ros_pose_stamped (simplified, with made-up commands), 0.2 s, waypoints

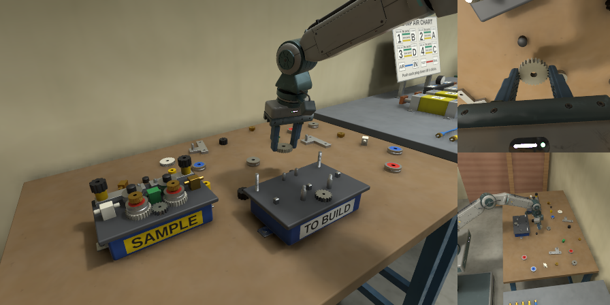R 746 215 86, 18 -4 -98, 24 97 1, 45. Base. Camera 269 639 359, 80 -43 -42, -49 -87 -5
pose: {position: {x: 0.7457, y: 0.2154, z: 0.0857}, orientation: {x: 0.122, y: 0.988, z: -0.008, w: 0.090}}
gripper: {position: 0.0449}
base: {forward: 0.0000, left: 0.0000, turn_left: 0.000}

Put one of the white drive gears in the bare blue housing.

pose: {position: {x: 0.6918, y: 0.2257, z: 0.1205}, orientation: {x: 0.237, y: 0.968, z: -0.019, w: 0.084}}
gripper: {position: 0.0349}
